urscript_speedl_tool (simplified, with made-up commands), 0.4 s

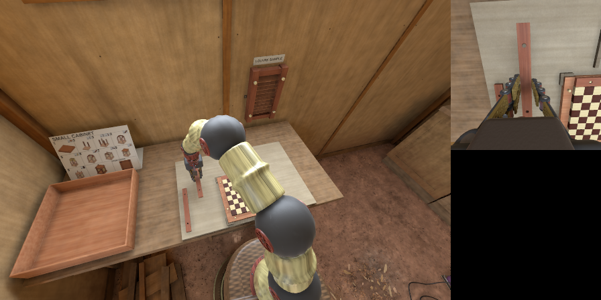R -165 881 516, -1 100 1, 97 1 25, 26. Base. Camera 969, 0 77 63, 100 0 0

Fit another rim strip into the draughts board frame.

speedl(in_tool([-0.166, 0.164, -0.001, -0.01, -0.01, 0.00]), a=5)
rq_move(222)
set_base([0.000, 0.000, 0.000])
